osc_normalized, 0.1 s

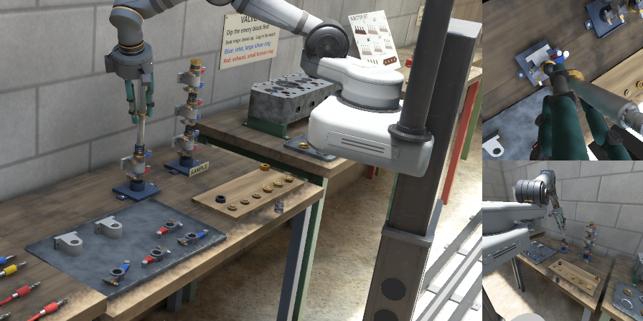R 664 2 247, 3 -34 -94, 6 -94 34, 40. Base. Camera -172 1478 812, 31 -87 -37, -92 -38 12

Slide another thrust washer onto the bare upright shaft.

[0.000, 0.002, -0.115, -0.012, 0.000, -0.008, 0.40, 0.000, 0.000, 0.000]
